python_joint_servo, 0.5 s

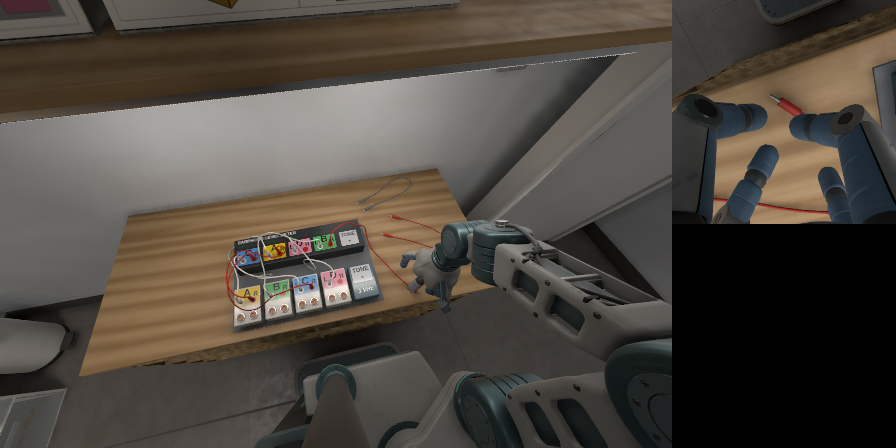R joints -31 -53 3 135 0 42 -31, 228 354 62, 0 0 -100, -42 91 0, 76, tips 0 -33 158, 20 0 158, 0 62 163, -20 0 158. Torso joints 521. Base. Head 78 60. Camera -46 228 696, 10 49 -87, 98 -21 0
arm.servo_j([-0.549, -0.920, 0.058, 2.349, -0.005, 0.737, -0.537])
arm.gripper.move(0.076)
arm.move_thumb(0.000, -0.033, 0.158)
arm.move_index(0.020, 0.000, 0.158)
arm.move_middle(0.000, 0.062, 0.163)
arm.move_ring(-0.020, 0.000, 0.158)
torso.move(0.521)
base.move(0.000, 0.000, 0.000)
head.move(1.363, 1.048)

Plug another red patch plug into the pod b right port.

arm.gripper.move(0.110)
arm.move_middle(0.000, 0.097, 0.155)
